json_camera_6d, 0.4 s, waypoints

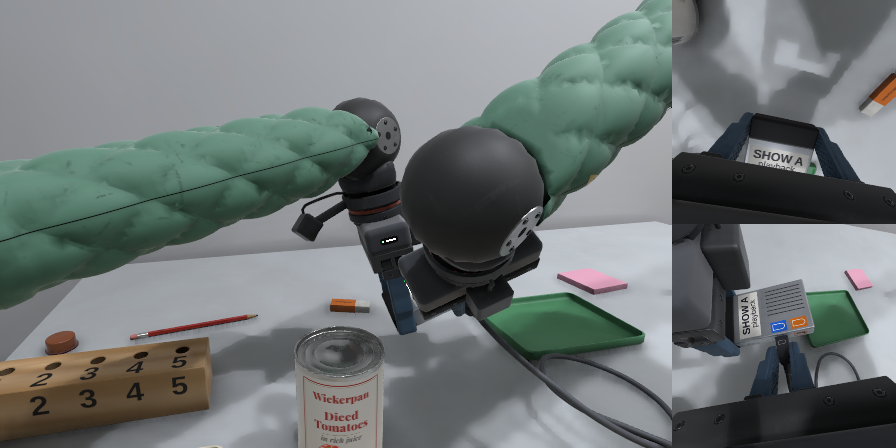R 141 81 445, 26 48 84, 90 -44 -3, 15. L 76 101 512, 24 93 28, -8 -27 96, 74. Camera 1101, -1 -96 -26
{"right": {"position": [0.141, 0.081, 0.445], "rotation": [-0.350, -0.762, 0.545, 0.899, -0.436, -0.031], "gripper": 0.015}, "left": {"position": [0.076, 0.101, 0.512], "rotation": [-0.968, 0.251, -0.006, -0.075, -0.266, 0.961], "gripper": 0.074}}

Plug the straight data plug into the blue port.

{"right": {"position": [0.140, 0.079, 0.455], "rotation": [-0.352, -0.769, 0.533, 0.899, -0.436, -0.035], "gripper": 0.000}, "left": {"position": [0.078, 0.103, 0.506], "rotation": [-0.971, 0.233, 0.054, -0.012, -0.274, 0.962], "gripper": 0.064}}
